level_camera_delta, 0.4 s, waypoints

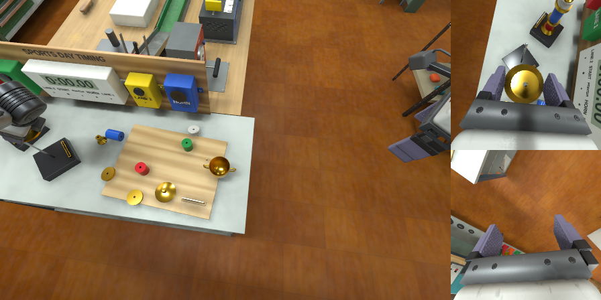R 357 331 184, -5 100 7, 74 -1 68, 94. L -592 504 304, -67 74 6, 9 0 100, 69. Base. Camera 1625, 0 91 42, 100 0 0

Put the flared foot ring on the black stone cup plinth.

R500500500 L414510503500500500490 B500500500
